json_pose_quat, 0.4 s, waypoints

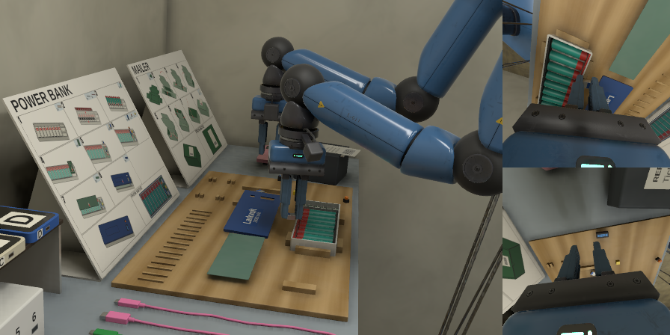R 528 -295 83, 0 0 -100, -100 0 0, 28. L 437 59 66, -1 1 -100, 98 20 0, 14. Base. Camera 359 1089 435, 14 -95 -28, -98 -17 7
{"right": {"position": [0.528, -0.295, 0.083], "rotation": [0.002, 0.708, -0.706, 0.001], "gripper": 0.028}, "left": {"position": [0.437, 0.059, 0.066], "rotation": [0.004, -0.633, -0.774, 0.000], "gripper": 0.014}, "base": [0.000, 0.000, 0.000]}

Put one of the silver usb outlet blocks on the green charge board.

{"right": {"rotation": [0.000, 0.705, -0.709, 0.001]}, "left": {"position": [0.429, -0.018, 0.066], "rotation": [0.000, -0.900, -0.436, 0.002], "gripper": 0.011}}
